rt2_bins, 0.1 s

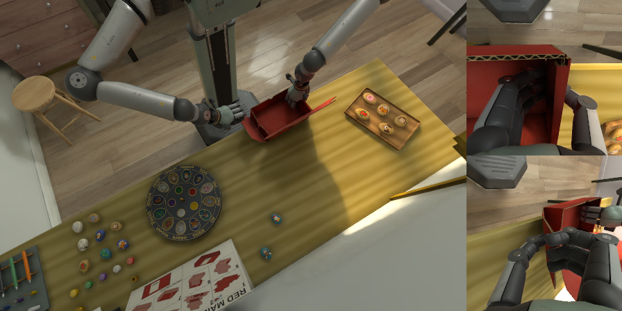R 383 -139 105, -2 64 -77, -1 77 64, 0, tips 0 -1 145, 23 11 108, 0 11 108, -23 11 109. L 407 166 17, 1 7 -100, 6 100 7, 4, tips 0 19 145, 23 -4 144, 0 -2 144, -23 0 144. Base. Camera 804 -358 976, -31 13 -94, 49 87 -4

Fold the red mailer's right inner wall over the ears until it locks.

0 129 143 132 136 128 128 255 128 129 128 128 128 128 128 128 128 128 128 128 128 128 128 128 128 128 255 128 128 128 128 128 128 128 128 128 128 128 128 128 128 128
